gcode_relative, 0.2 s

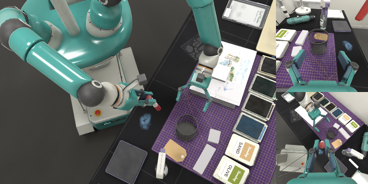R 535 219 1021, -4 65 -76, 99 10 3, 15. L 541 373 841, 66 -58 -49, -67 -75 -1, 96. Camera 876 178 1866, -41 1 -91, 26 96 -10

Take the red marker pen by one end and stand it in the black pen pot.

T1 G91 G1 X15.5 Y1.8 Z16.5 A-1.4 B1.2 C-4.9 S0.4
T2 G91 G1 X8.9 Y6.0 Z-6.2 A-0.7 B0.3 C0.3 S96.0
